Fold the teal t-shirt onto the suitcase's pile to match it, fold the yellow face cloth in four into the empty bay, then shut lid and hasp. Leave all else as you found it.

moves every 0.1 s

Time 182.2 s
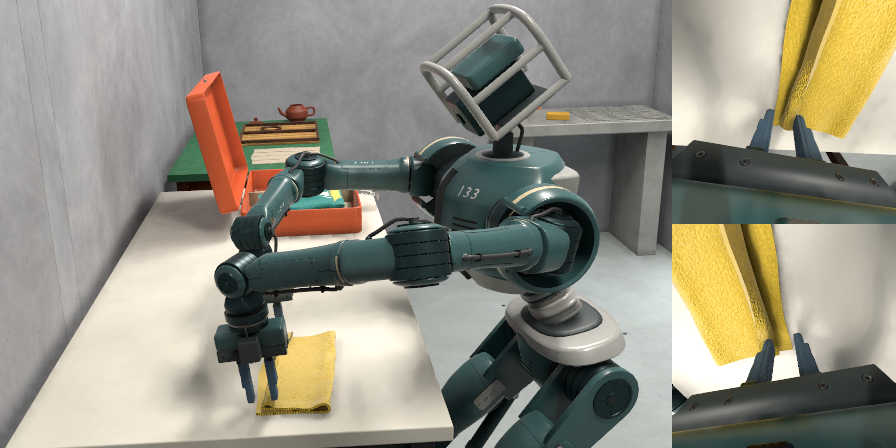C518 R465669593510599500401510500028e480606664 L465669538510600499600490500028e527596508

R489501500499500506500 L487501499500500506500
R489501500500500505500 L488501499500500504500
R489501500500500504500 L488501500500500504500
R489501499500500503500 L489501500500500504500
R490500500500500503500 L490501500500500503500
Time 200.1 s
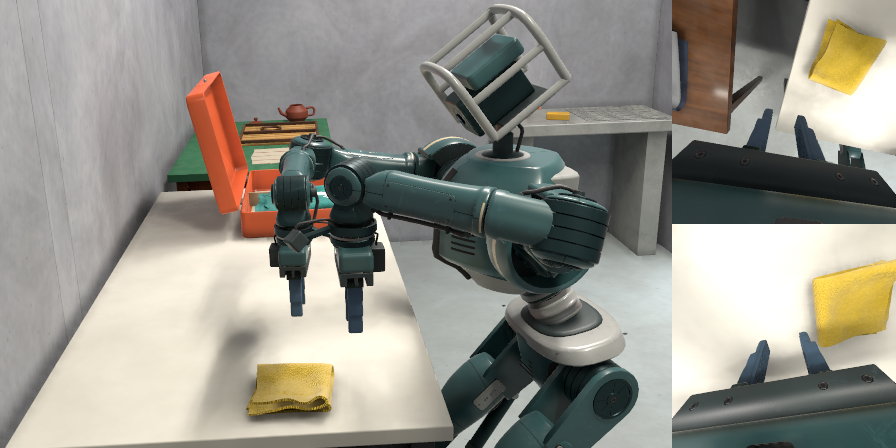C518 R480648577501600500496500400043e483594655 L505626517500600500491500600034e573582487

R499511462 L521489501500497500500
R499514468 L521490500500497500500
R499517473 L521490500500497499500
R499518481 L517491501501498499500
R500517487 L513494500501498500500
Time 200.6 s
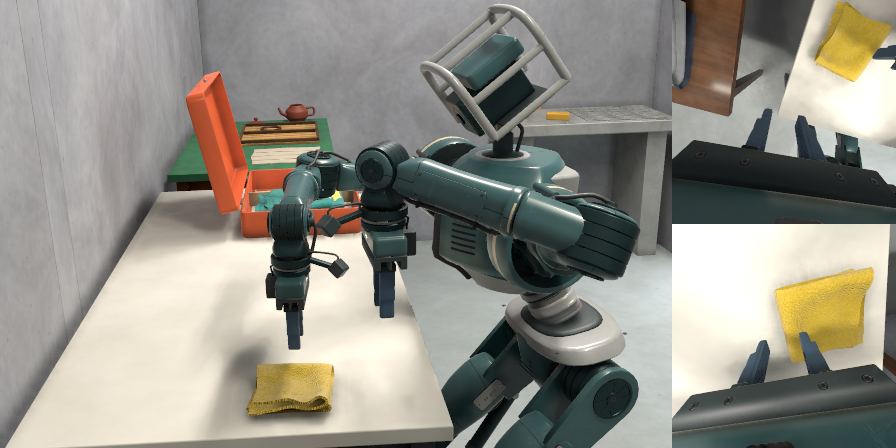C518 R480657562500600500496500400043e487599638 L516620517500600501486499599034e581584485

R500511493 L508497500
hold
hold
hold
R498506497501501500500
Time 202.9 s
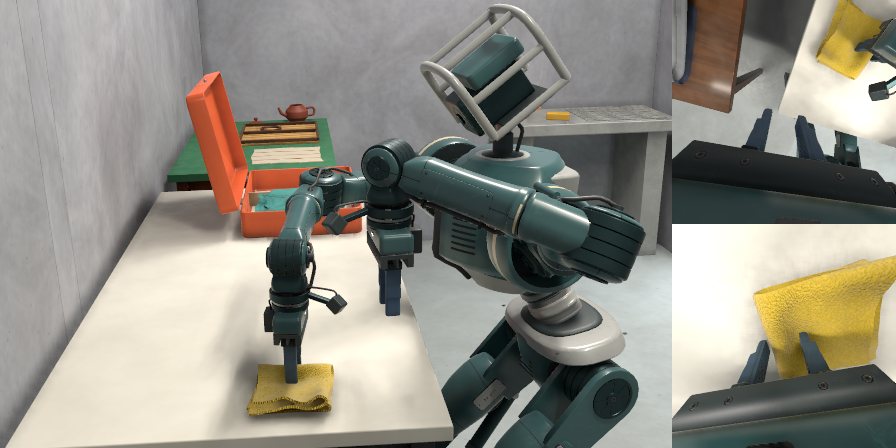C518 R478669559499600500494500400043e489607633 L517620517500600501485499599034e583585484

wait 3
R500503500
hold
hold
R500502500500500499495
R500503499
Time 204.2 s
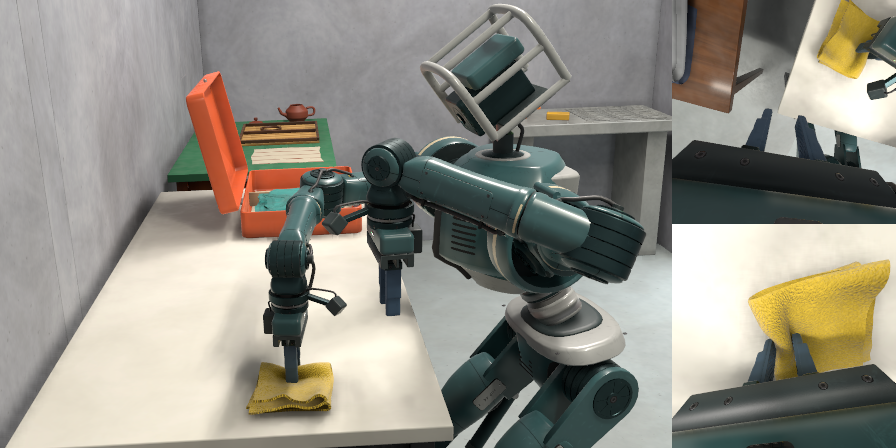C518 R478670557500600500494500400020e489607632 L517620517500600501485499599034e583585484

R500504498
R500503499501500500493
R500503499
R500503499500500500493
R500504498
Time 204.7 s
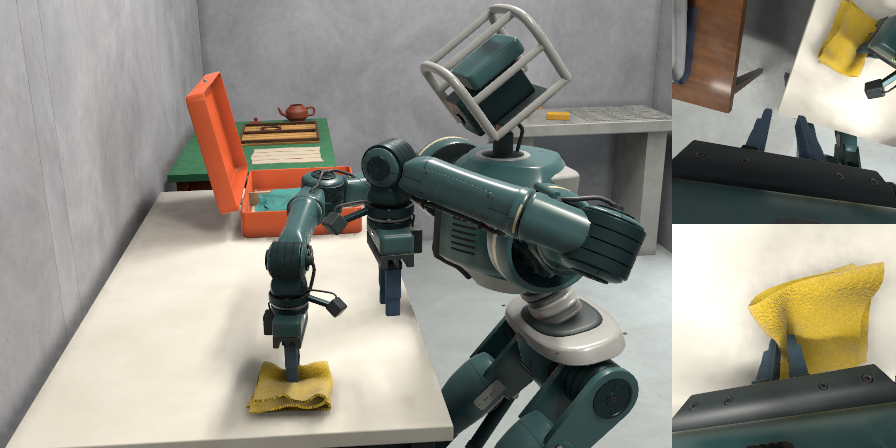C518 R478670556499600500494500400012e490608631 L517620517500600501485499599034e583585484

R500504498501500500494
R500503498501500500494
R500503498500500500495
R500503498500500500495
R500503498500500500495
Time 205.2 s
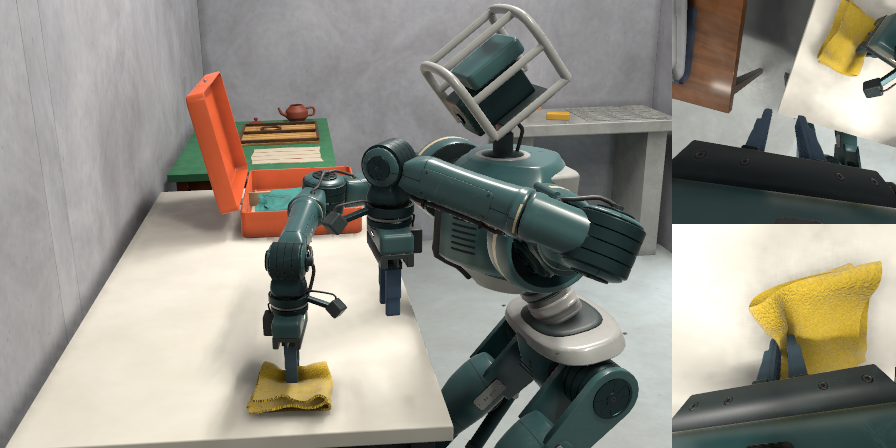C518 R478670556499600500494500400010e491608630 L517620517500600501485499599034e583585484

hold
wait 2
R500495498
R500488495500500499500
R500481493
R500474494
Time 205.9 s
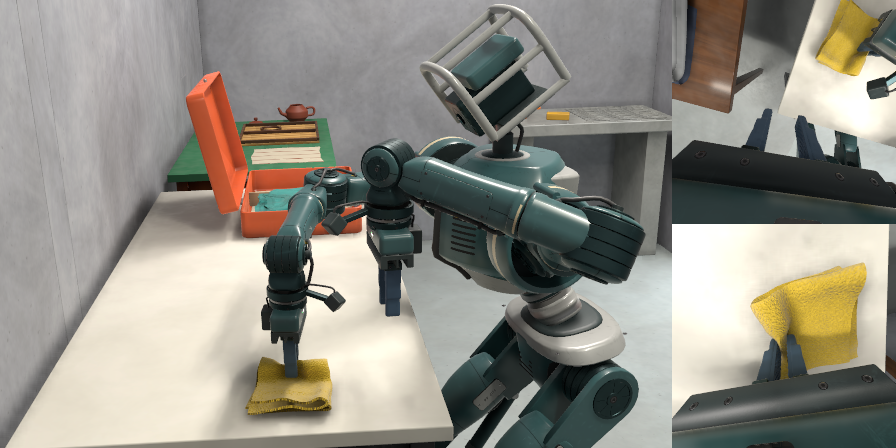C518 R478665554500600500494500400010e492606628 L517620517500600501485499599034e583585484

R500470496
R500469497
R501469499
R501470500
R500470500
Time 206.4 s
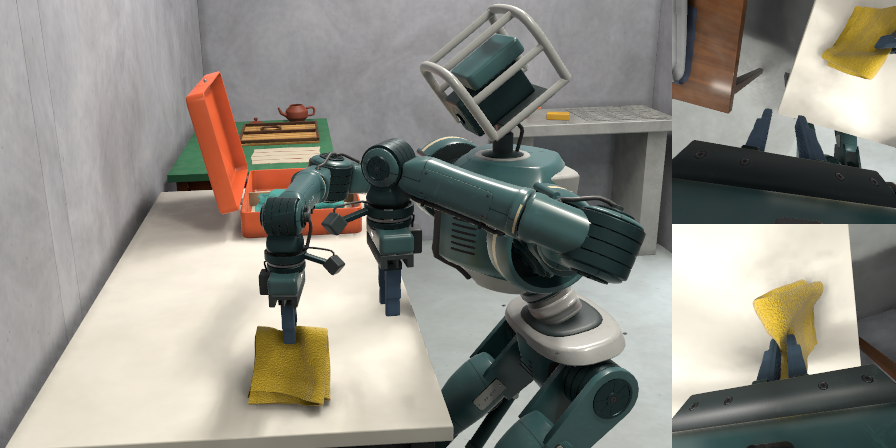C518 R478648553500600500493500400010e494597626 L517620517500600501485499599034e583585484

R501471500
R501472504500501499500
R501473508500502499500
R500476512500502500500
R500479514500502500500
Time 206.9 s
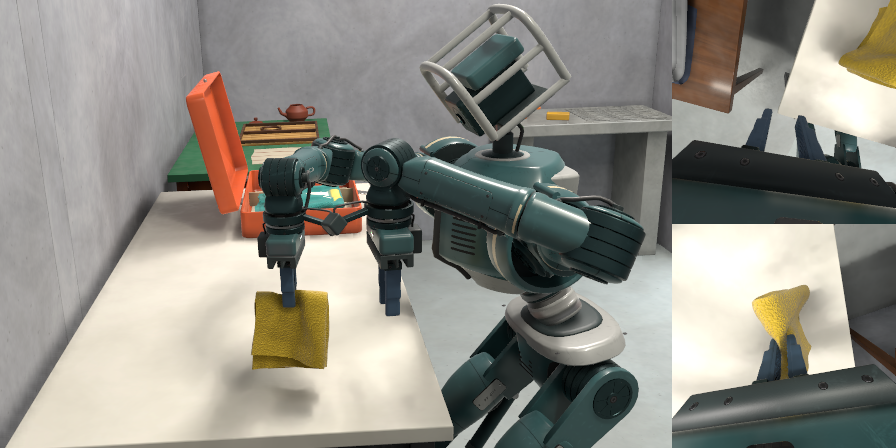C518 R478633556501600500491500400010e495589628 L517620517500600501485499599034e583585484

R500483513
R501488510500501500500
R501494505
R500498502
hold
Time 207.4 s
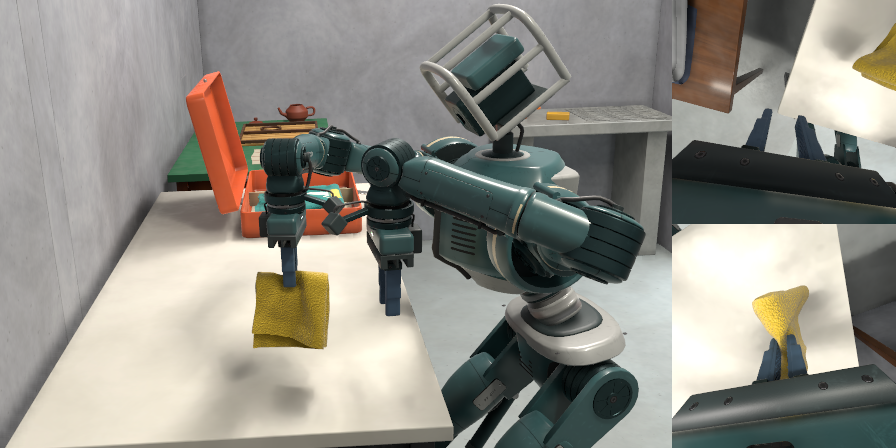C518 R479627560501600500490500401010e493586633 L517620517500600501485499599034e583585484

hold
hold
hold
hold
hold
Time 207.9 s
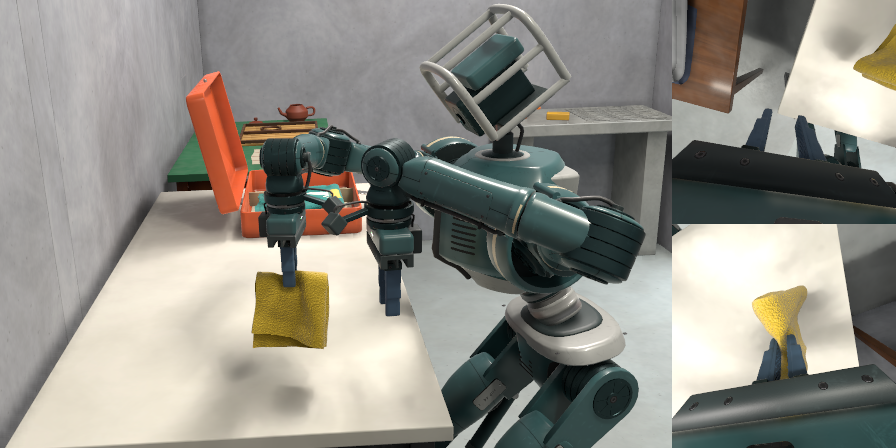C518 R479627560501600500490500401010e493586633 L517620517500600501485499599034e583585484

hold
hold
hold
hold
hold
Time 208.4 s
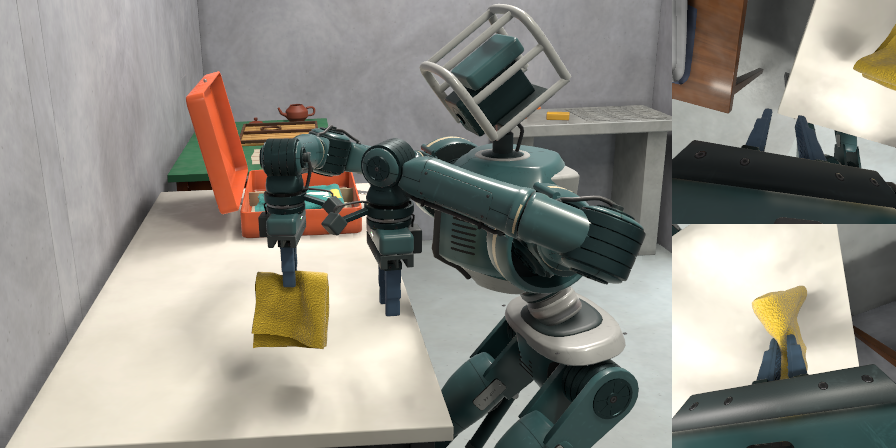C518 R479627560501600500490500401010e493586633 L517620517500600501485499599034e583585484

hold
hold
hold
hold
hold
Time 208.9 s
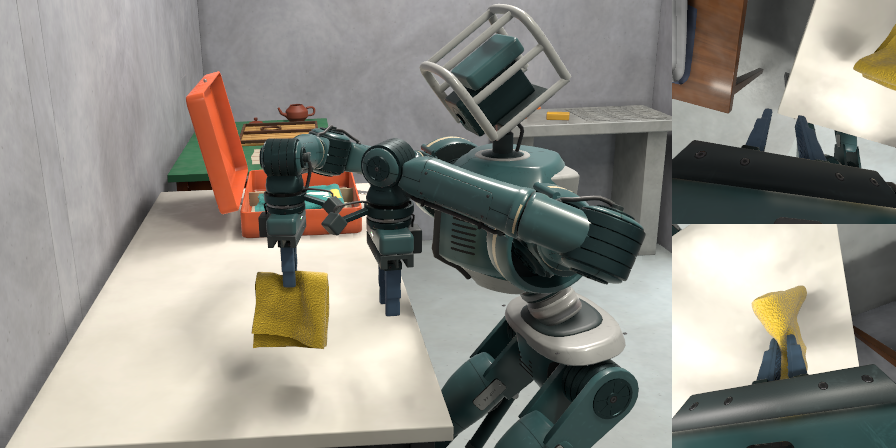C518 R479627560501600500490500401010e493586633 L517620517500600501485499599034e583585484

hold
hold
hold
hold
hold
hold
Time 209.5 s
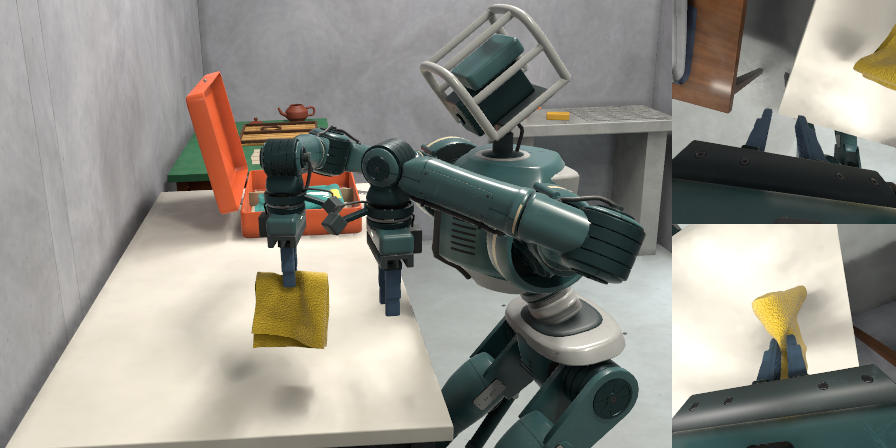C518 R479627560501600500490500401010e493586633 L517620517500600501485499599034e583585484

hold
hold
hold
hold
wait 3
R498497509500504500500
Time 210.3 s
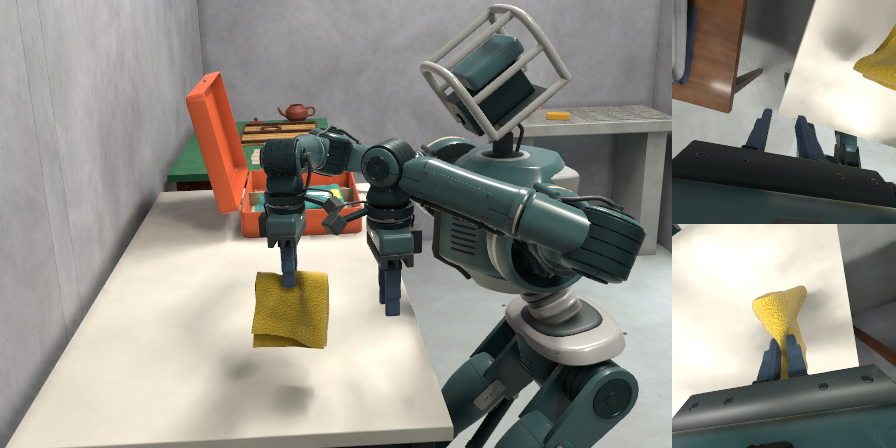C518 R479627561501600500489500401010e493586633 L517620517500600501485499599034e583585484

R497494520500509500500
R495491530500513500500
R494490536500515500500
R494489538500516500500
R494489540501517500500
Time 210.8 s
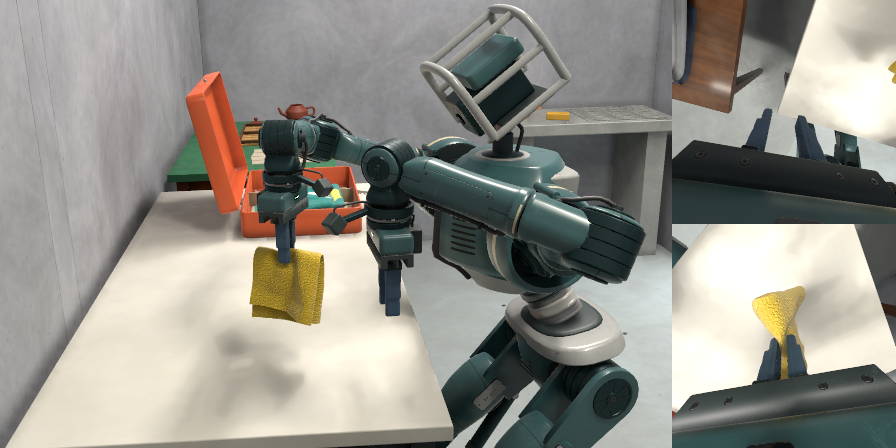C518 R476622579500600500464500407010e487583650 L517620517500600501485499599034e583585484

R494491539501517499500
R494492539500516499500
R494493540500516500500
R494493540501517500500e501494538
R494494539501517500500
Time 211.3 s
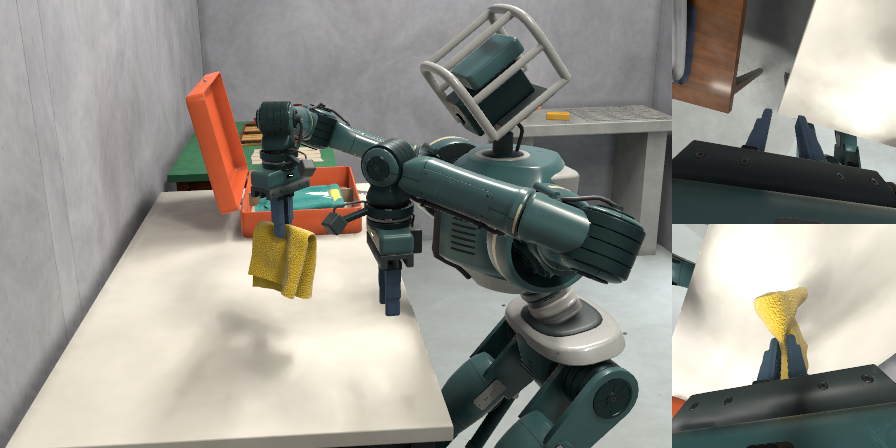C518 R473618601500600500437500423010e486581671 L517620517500600501485499599034e583585484

R494495539500517500500
R494495540500516500500e507497537
R493495541500516500500e511491537
R494495540501517500500e512493535
R494496540501517499500e512498533
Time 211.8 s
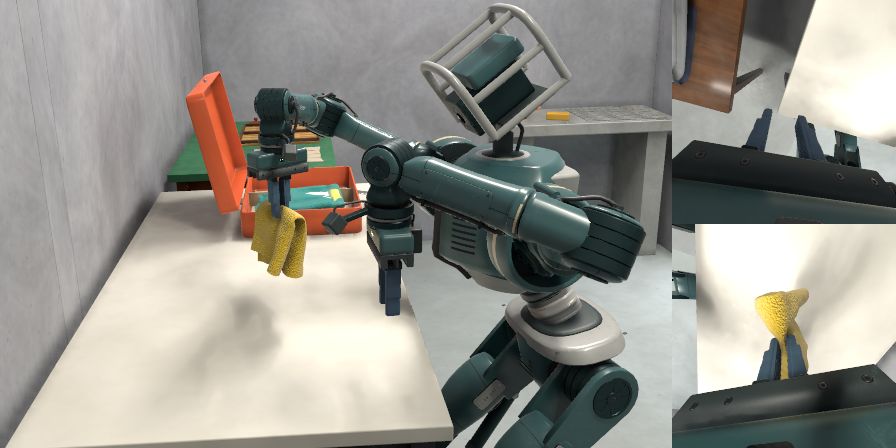C518 R470615624500600500416500446010e490578692 L517620517500600501485499599034e583585484

R494497540500516499500
R494496539500516500500
R494497537501516500500
R495498532501514500500
R496499526500511500500
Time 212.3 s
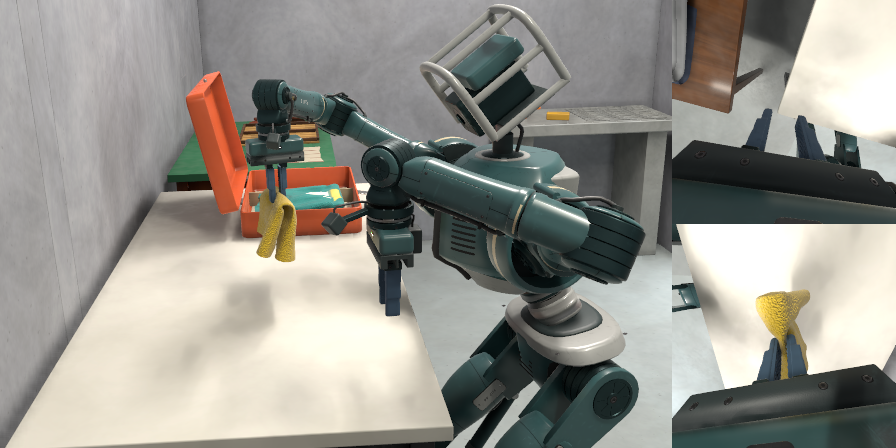C518 R467614643500600500404500471010e497581708 L517620517500600501485499599034e583585484

R497500520500508500500
R498500511
R500500502501502500500
hold
R500500500
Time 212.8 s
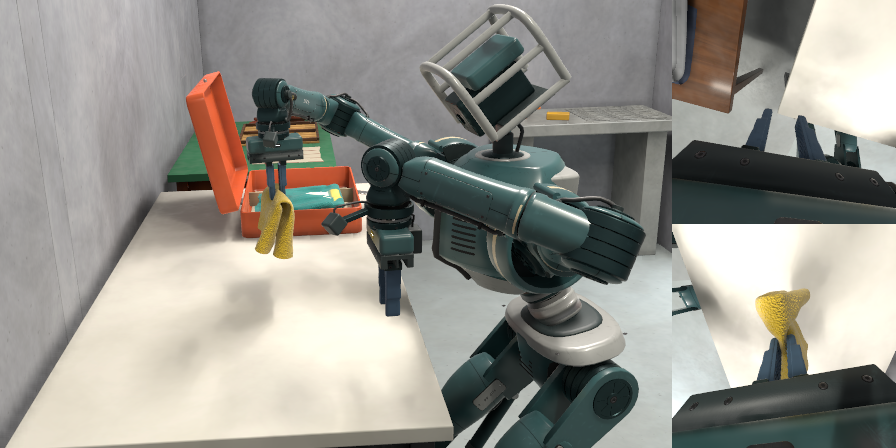C518 R466614647501600501403501476010e499582711 L517620517500600501485499599034e583585484

hold
hold
hold
hold
B500498500
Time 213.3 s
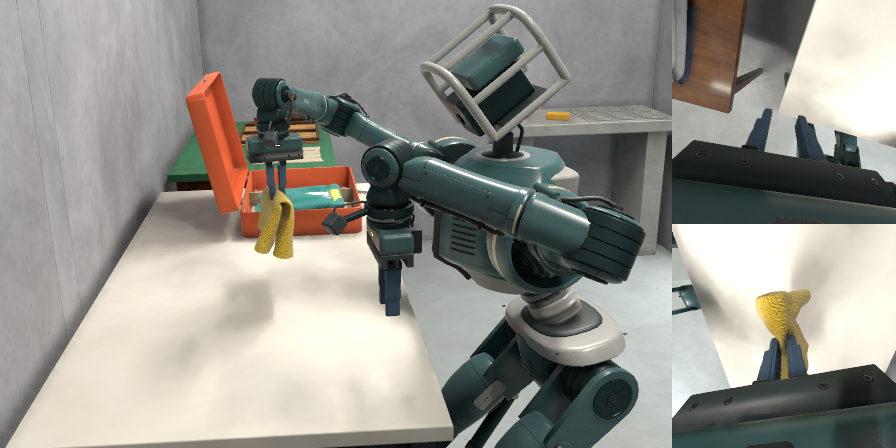C518 R466614647500600500403501476010e499582711 L517620517500600501485499599034e583585484

B500496499
B500494499
B499492499
B499490499
B499489498
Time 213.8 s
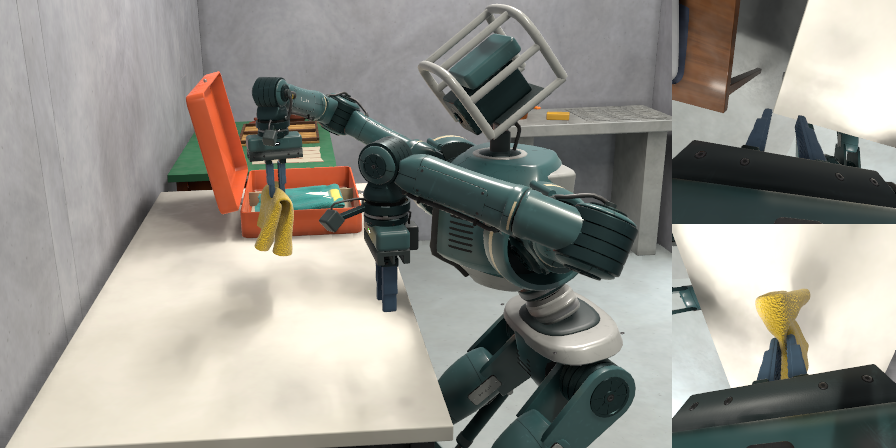C518 R466614652500600500403501477010e499582715 L516620522500600501485499599034e582585488

B499487498
B499485498
B499483498
B499481497
B499480497
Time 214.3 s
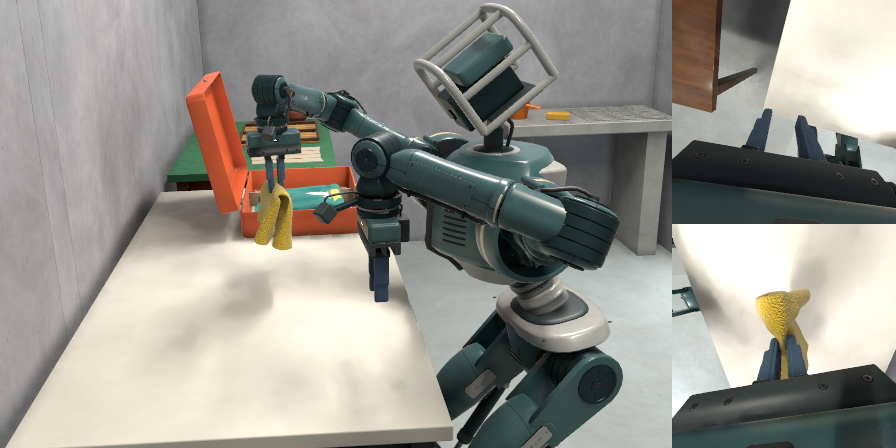C518 R464614662500600500403501478010e498582724 L513620532500600501486499599034e579585497

B499478497
B498477497
B498475496
B498474496
B499472496
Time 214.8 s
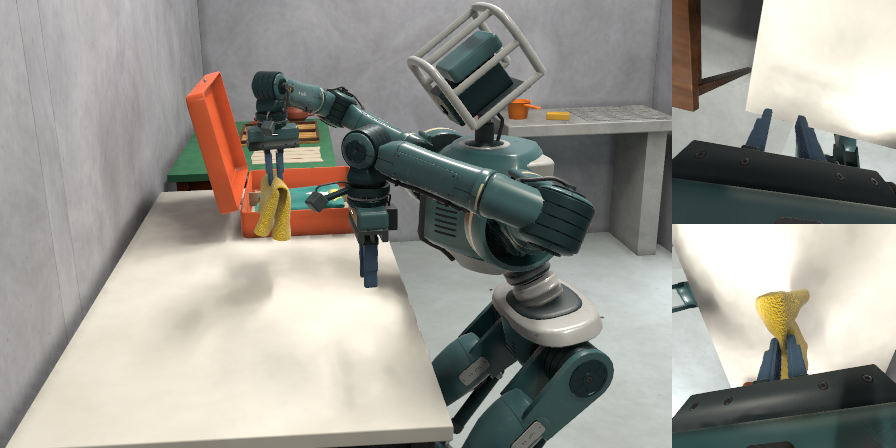C518 R463614678501600500402501479010e497582739 L510620546500600501487499599034e575585510

B498471496
B498470495
B498468495
B498467495
B498466495
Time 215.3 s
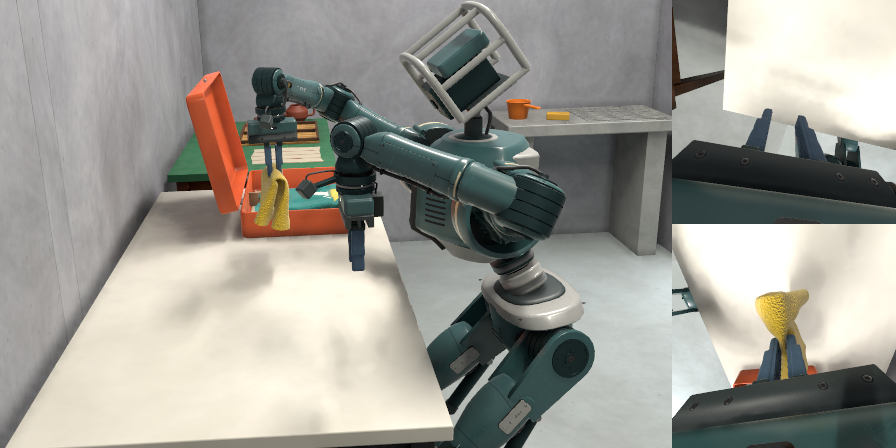C518 R461614697501600500402501481010e496582758 L505620565500600501489499599034e570585527

B498466495
B497465495
B497464495
B498462495
B498462495
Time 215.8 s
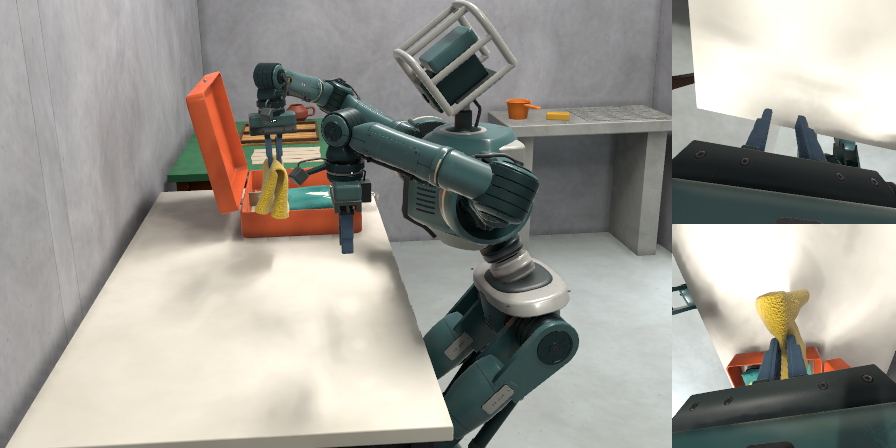C518 R459614720501600500402501483010e496582779 L501620587500600501491499600034e565585547

B497461494
B497461494
B497461494
B498460494
B498461495
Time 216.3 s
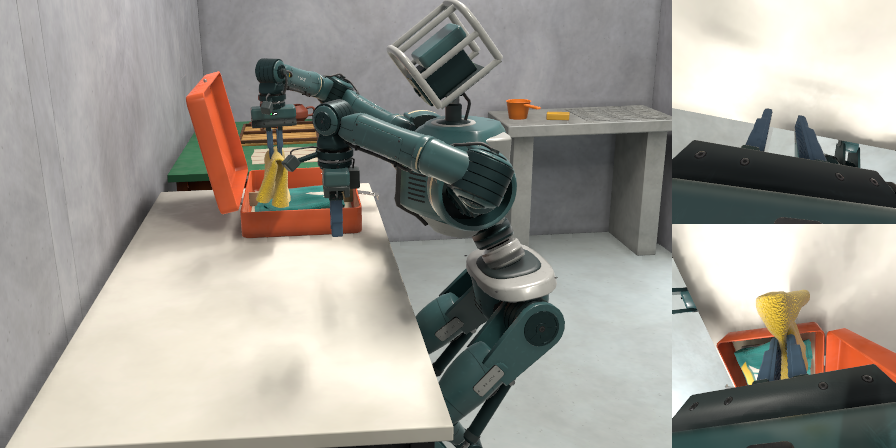C518 R458614744501600500401501485010e496582802 L496620610500600501494499600034e559585569

B497460495
B497460494
B497460494
B498461494
B498461494
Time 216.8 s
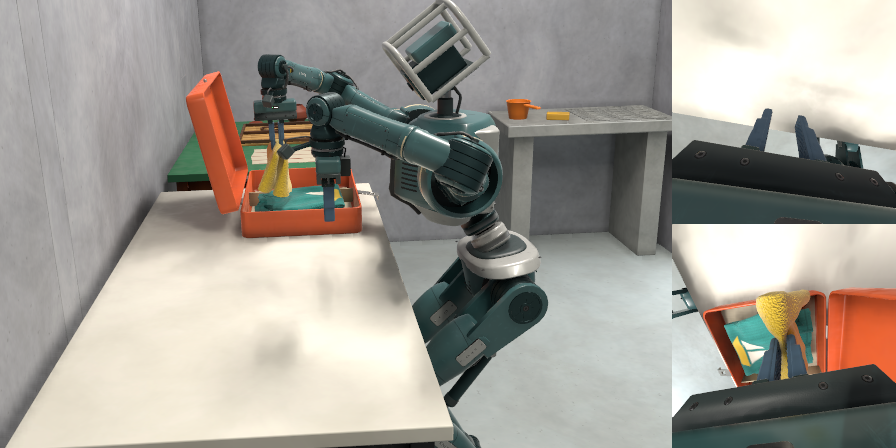C518 R457614769501600500401501487010e496582826 L493620634500600501496499600034e555585592

B497461494
B497461495
B497462495
B498463494
B498463494
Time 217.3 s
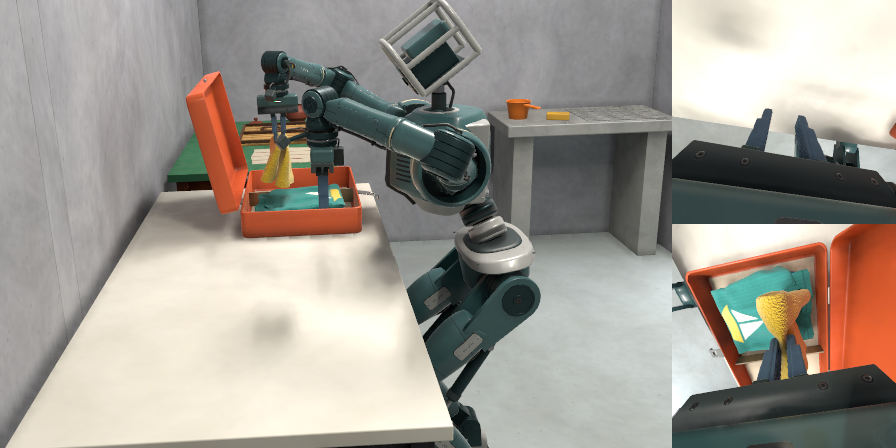C518 R456614793501600500401501489010e497582849 L489620657500600501498499600034e550585613

B498464495
B497465495
B497466495
B498467495
B498468496
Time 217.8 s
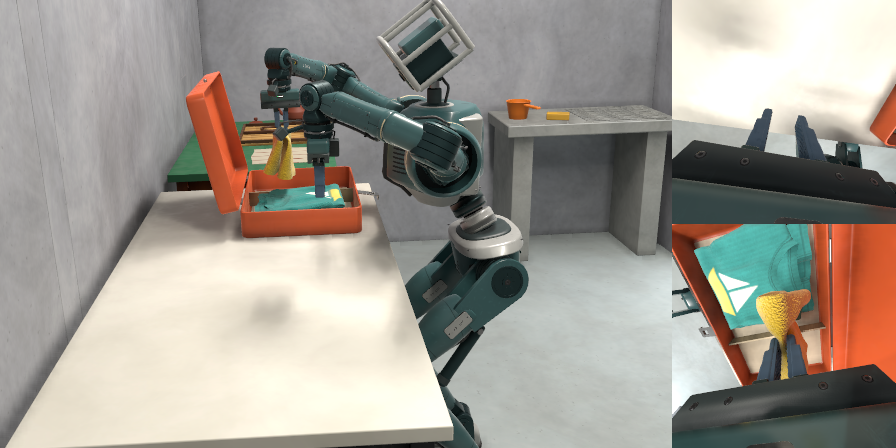C518 R456614814501600500400501491010e498582870 L487620678500600501500499600034e547585633

B498470496
B498471496
B498472496
B499473496
B499475496
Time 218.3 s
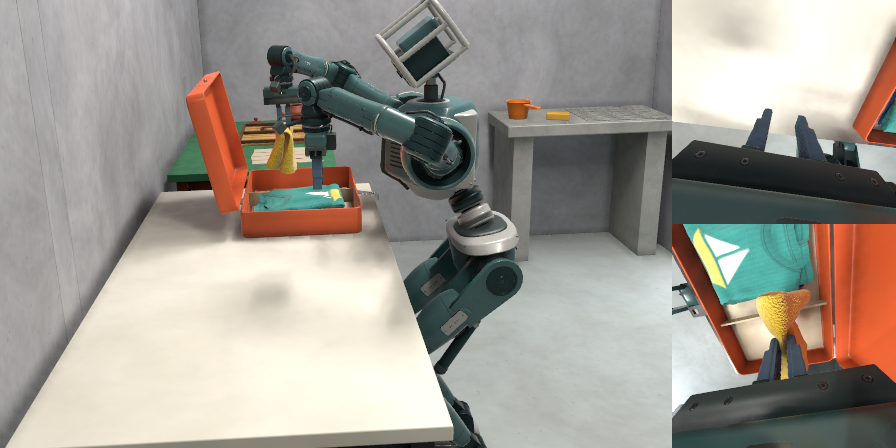C518 R457614831501600500400501493010e499582887 L485620695500600501501499600034e545585650

B498476496
B498478497
B499480497
B499482497
B499483498
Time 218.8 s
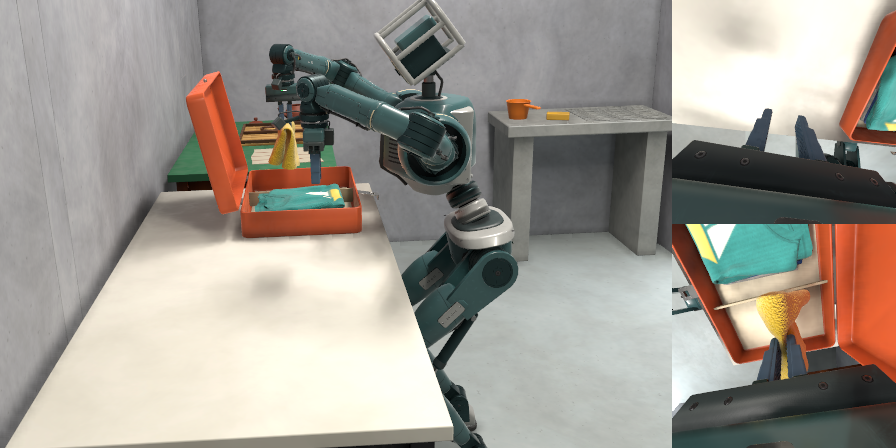C518 R457614844501600500400501494010e501582900 L484620707500600501503499600034e543585662

B499484498
B499486498
B499489498
B499491499
B500492499
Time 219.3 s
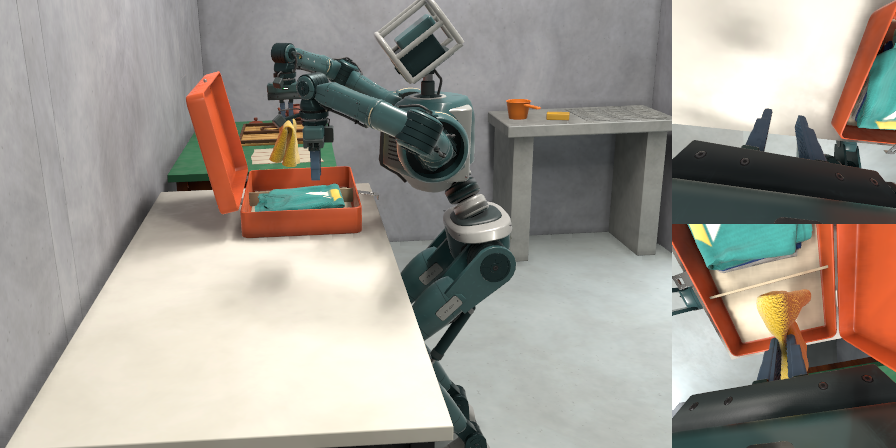C518 R458614851501600500400501495010e501582908 L484620714500600501503499600034e542585669

B500494499
B500496499
hold
hold
hold
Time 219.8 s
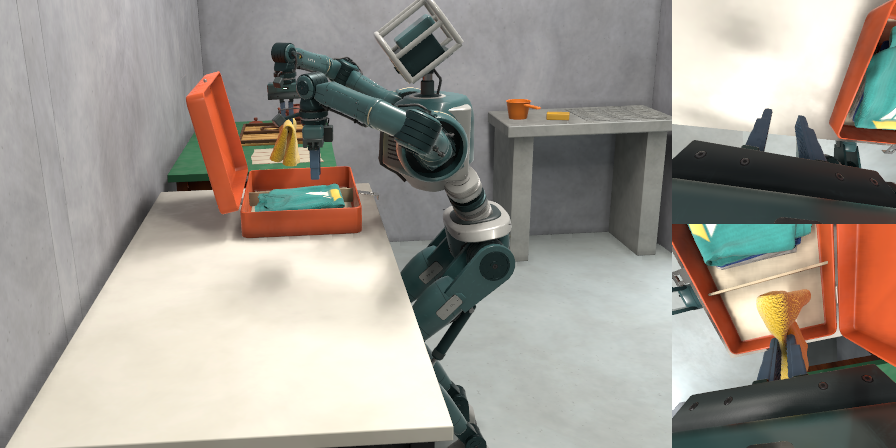C518 R458614853501600500400501495010e502582910 L483620716500600501503499600034e542585671

hold
hold
hold
hold
hold
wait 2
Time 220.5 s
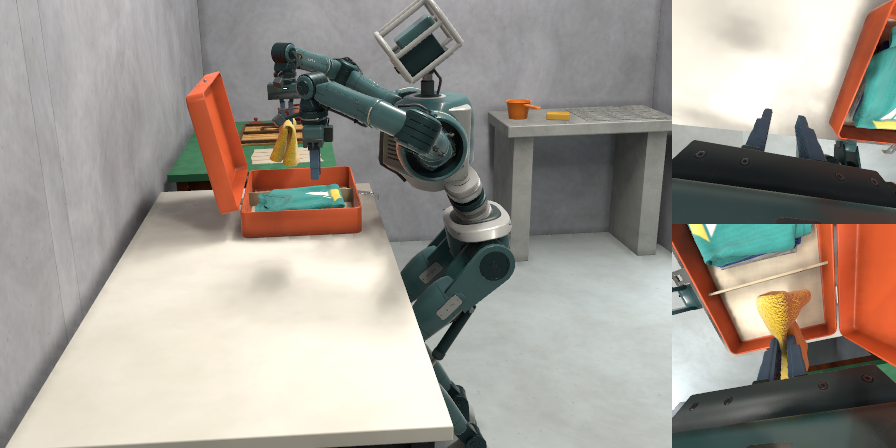C518 R458614853501600500400501495010e502582910 L483620716500600501503499600034e542585671

R497504499500501503500
R494508499500500506500
R492512499499500508500
R490516498499500511500
R491517498499500512500
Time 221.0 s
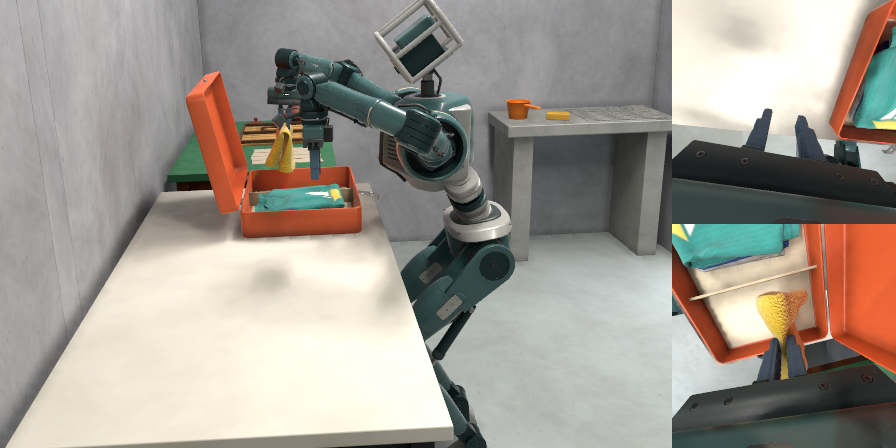C518 R454619852488599500401488494010e503585912 L483620716500600501503499600034e542585671

R492517498499500512500
R493518499499500512500
R495518499499500512500
R496519499499500512500
R496520499499500511500
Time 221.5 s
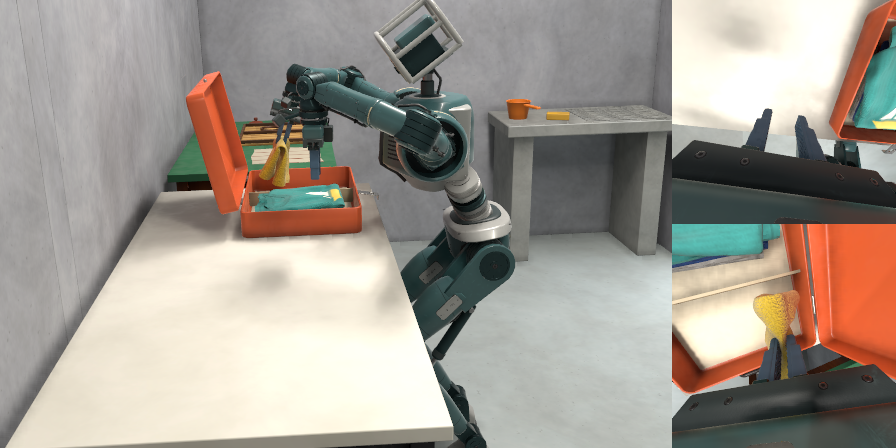C518 R451630852467594498406467494010e506590917 L483620716500600501503499600034e542585671

R496520499499500511500
R497520500499500511500
R499518500499500510500
R501517500499500508500
R507515500499500506500
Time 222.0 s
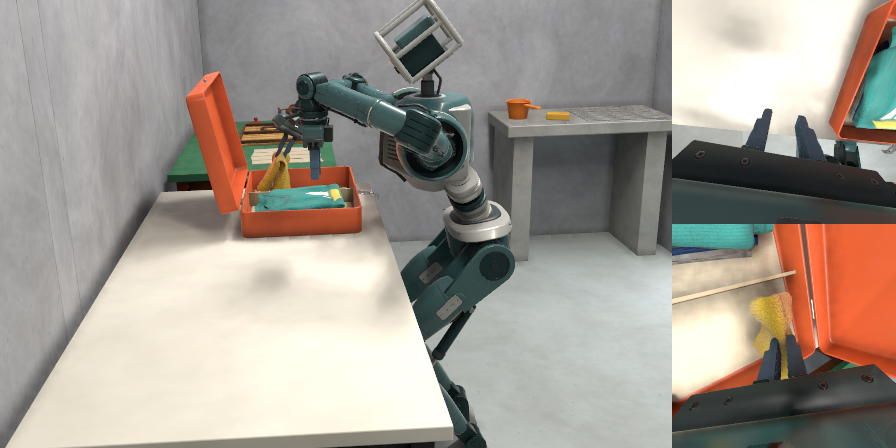C518 R450640851451587497413451495010e509597921 L483620716500600501503499600034e542585671

R513514501500500504500e509504507
R516513501500499502500
R517513502
R519513502500500499500
R519511501500500498500
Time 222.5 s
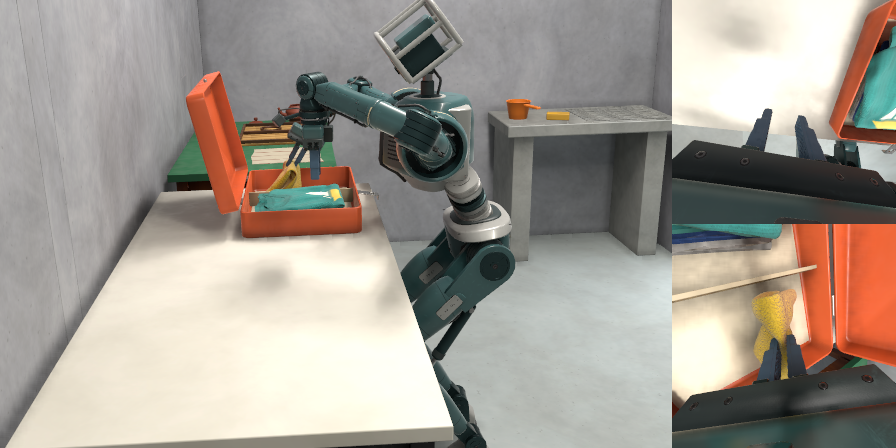C518 R459648852449586496414449495010e514600924 L483620716500600501503499600034e542585671

R519511501501500496500
R518512502501500495500
R518514502501500493500
R518515501501500490500
R516516501501500488500
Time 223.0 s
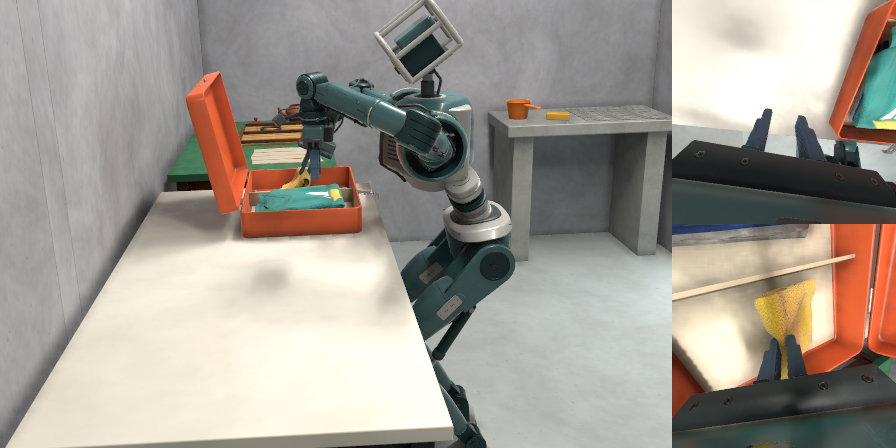C518 R469655852459591498409459494010e515602925 L483620716500600501503499600034e542585671

R514516501501500488500
R512516501501500487500
R510515501501500487500
R507512501501500489500
R506510500501500490500e493498496
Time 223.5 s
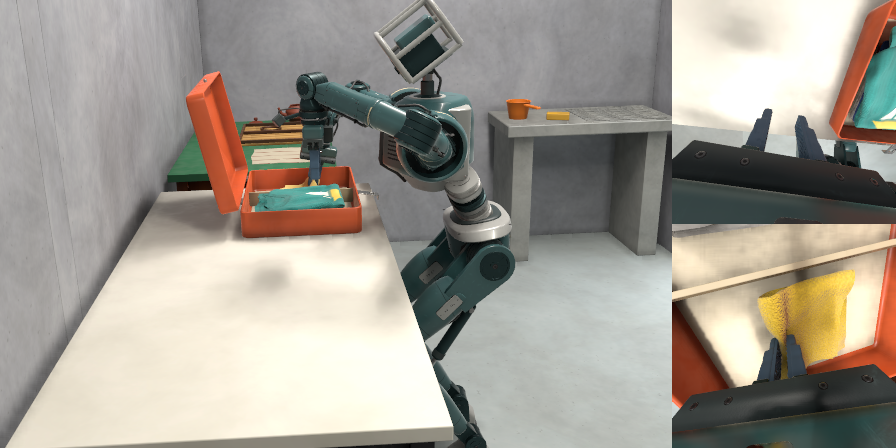C518 R475663853480598499402480494009e513603924 L483620716500600501503499600034e542585671

R504509500500500491500e495496497
R502506500500500494500e497499499
R501503500
hold
R501500500500500499500
hold
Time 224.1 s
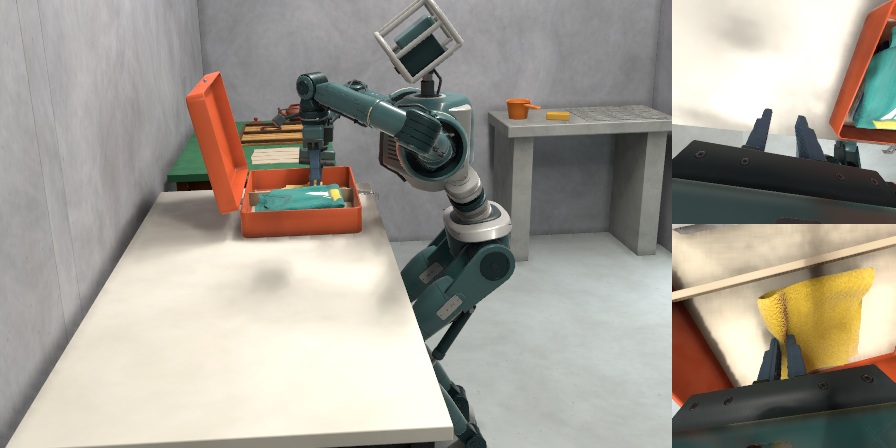C518 R476666853489599499401489493009e511602923 L483620716500600501503499600034e542585671

hold
R502501500500500498510
R503501501501500497513
R504501501501500497500
R504500500500500497509
R504500500500500496500
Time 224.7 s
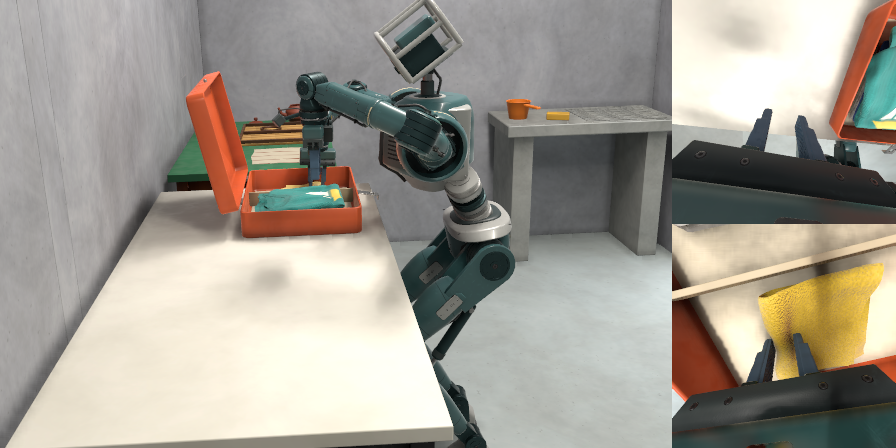C518 R478666853494600500400494493031e510602923 L483620716500600501503499600034e542585671

R503500500500500497507
R503500500500500498500
R504499501500500497508
R504499501501500497500
R503499500501500498500
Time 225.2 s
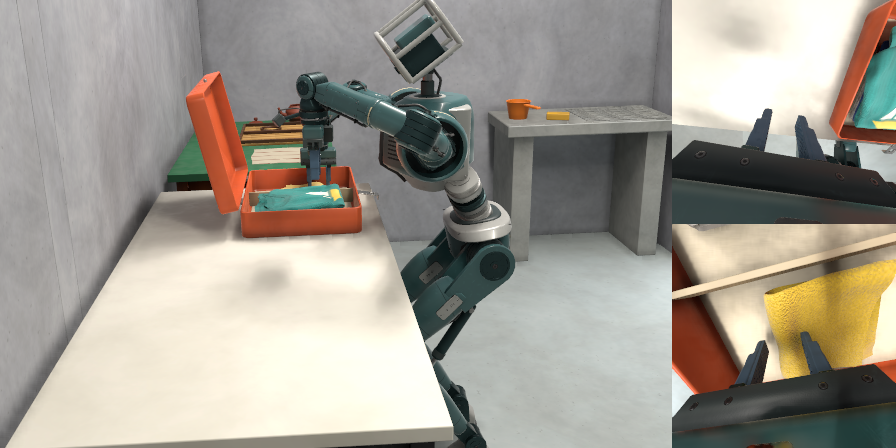C518 R480666853499600500400499493046e510602922 L483620716500600501503499600034e542585671

hold
hold
hold
R502492500499500500506
R503483500499500500508
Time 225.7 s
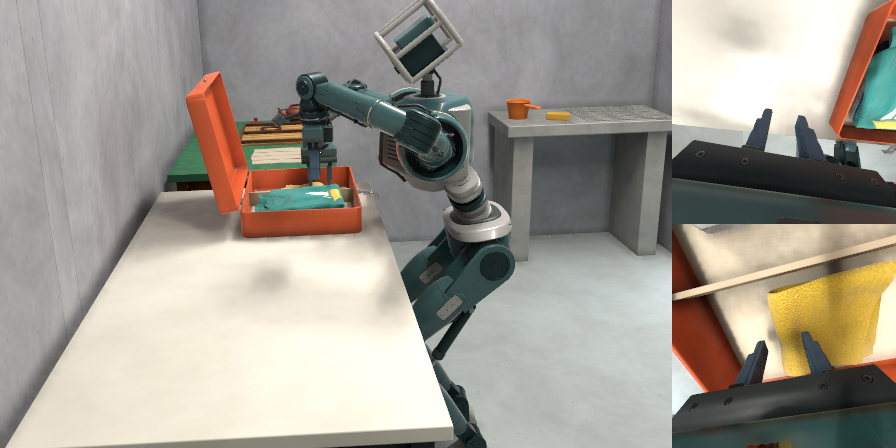C518 R481663853500600500400500493052e510602922 L483620716500600501503499600034e542585671

R501475500
R497470500
R493468500
R490468500
R488469501e498486496
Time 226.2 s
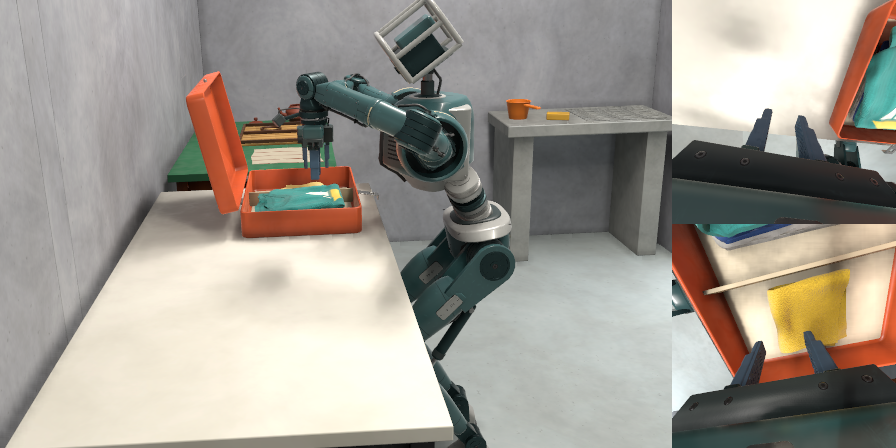C518 R478647853500600500400500493054e511597922 L483620716500600501503499600034e542585671

R487471502500500500494
R484472502
R482473503500500500495
R481476503
R482480503
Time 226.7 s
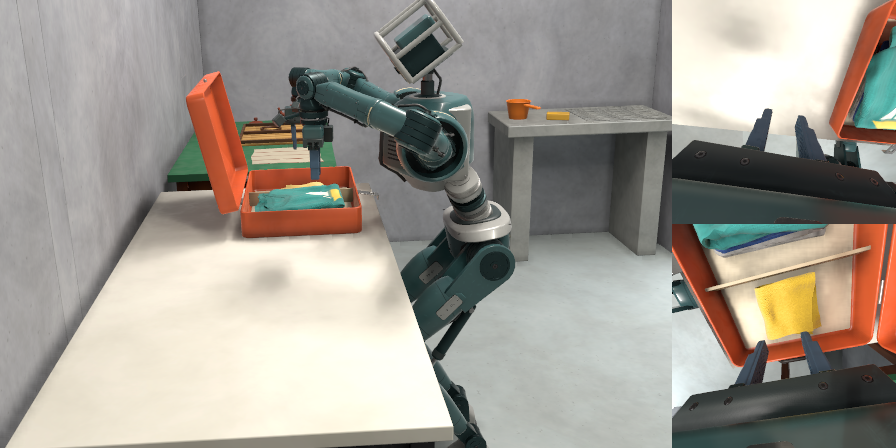C518 R469632855500600500400500493047e508591919 L483620716500600501503499600034e542585671

R484484503
R488489502
R494494501
R498498501500500500500
hold
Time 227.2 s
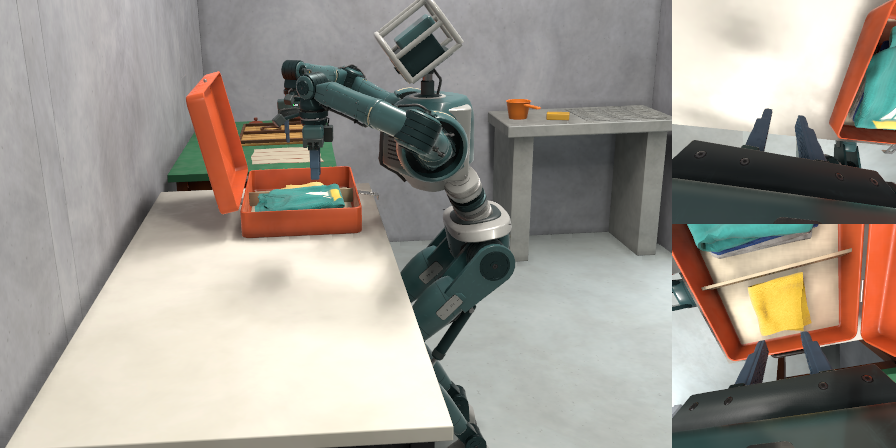C518 R464627856500600500400500493047e506589917 L483620716500600501503499600034e542585671

hold
R498499504498499502497 L497499502500503503500
R496497510496498504500 L494498503500507505497
R494495516494497506497 L490497505500510508500
R492495518493497507495 L487496506500513510500
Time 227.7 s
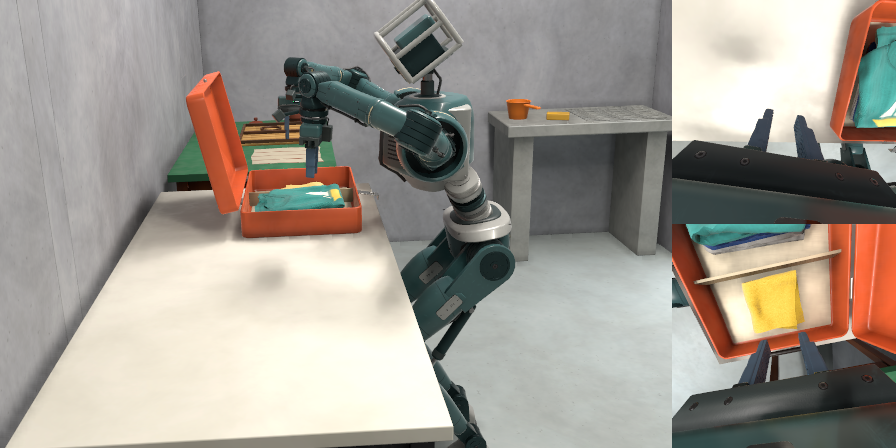C518 R462626861493600493401493490039e511592920 L480619718491600502515500599031e542586671

R491494518492497507500 L487496507500514511500
R490493518492496508497 L486496507500514511497
R489494518492496508500 L485496507500514511500
R489494517492496508500 L484495508501514511500
R489493515491496508500 L484495508501513511500
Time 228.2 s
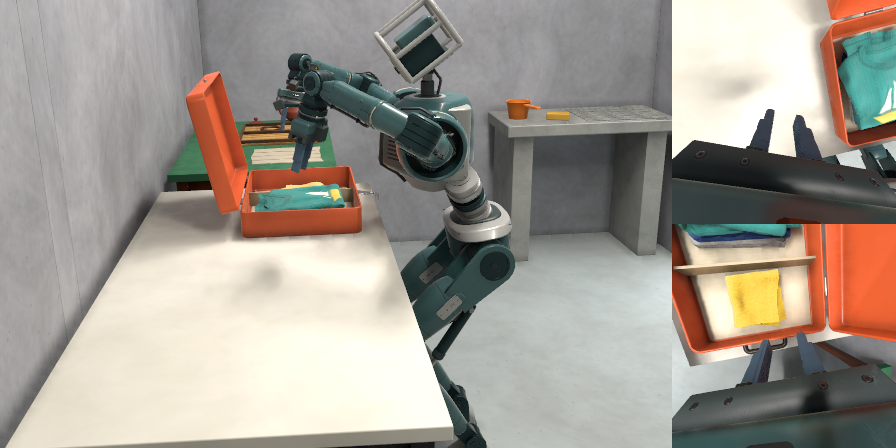C518 R456622871480595476404476485036e521598927 L472617722471595508541505591028e542587670

R488493514491496508495 L485495508500513510497
R488493513492496508500 L484495508500514511500
R488493511492497508497 L484495508500514511500
R488493509492496508500 L484495507500514511500
R488493509492496507500 L484495508501513511496
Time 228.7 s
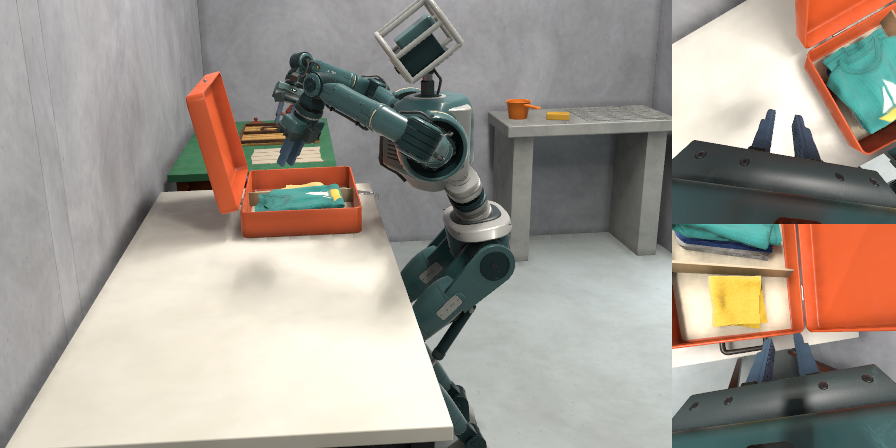C518 R450618877468586460410459483028e528602931 L463614726456588518562515577021e542589670

R487493508492496507500 L483495508501513511500e502502499
R487493507493497507494 L483494508500514511500
R487493506493497507500 L483494509500514511500
R486493506493497507500 L482495508500513510495
R485493506492497508500 L482494508500513510500
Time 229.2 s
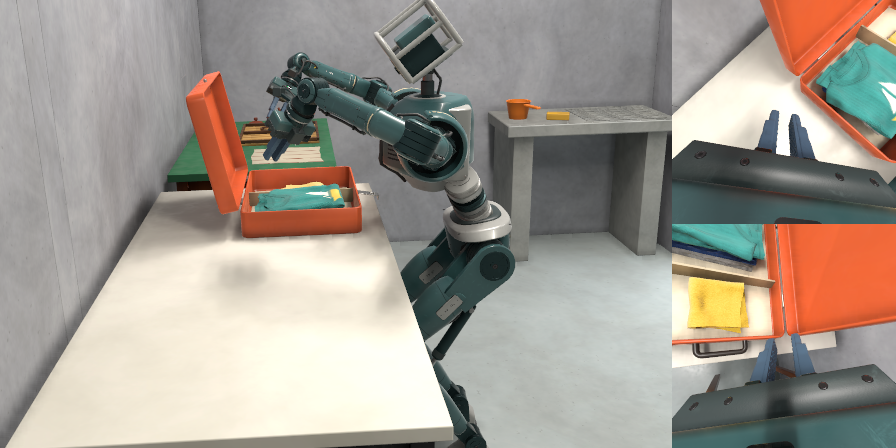C518 R442614881460574446418445484022e530604931 L453611731446578531575529559016e541590670

R484493505492496508495 L482494509501514511500
R484493505493496507500 L481494508501514511500
R483493504493497507497 L481494508500513511495
R482493503493497507500e496497498 L481494509500513511500
R482492502493496507497 L481494509500514511500
